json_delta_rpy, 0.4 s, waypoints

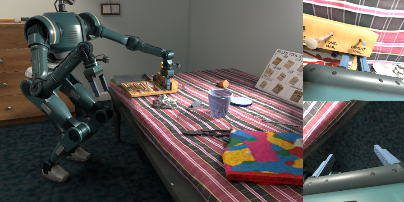R 454 -316 178, 34 0 -94, 22 -97 8, 110. L 587 274 45, 0 -1 -100, 64 -77 1, 20. Base. Camera 1107 -1369 575, -34 88 -34, 93 36 0

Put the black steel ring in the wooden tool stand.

{"left": {"position": {"x": -0.1, "y": 0.3, "z": -10.5}, "rotation": {"roll": 0.0, "pitch": -0.1, "yaw": 0.0}, "grip": 0.00}, "base": {"forward": -0.1, "left": 0.0, "turn_left": 0.0}}
